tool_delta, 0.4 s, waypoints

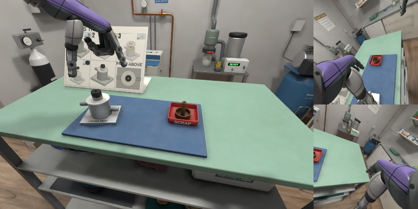R 249 108 97, 0 100 0, 73 0 68, 96, tips 15 -12 123, 21 106 124, 4 106 125, -13 107 122. L -130 106 311, 0 100 0, -83 0 -56, 69, tips 15 11 123, 15 -104 124, 6 -44 73, -10 -40 66. Head 22 34. Camera 325, 0 56 83, 100 0 0

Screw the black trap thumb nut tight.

R500500500 L506499498500500499502t500502499i501498500m500500501r500500500
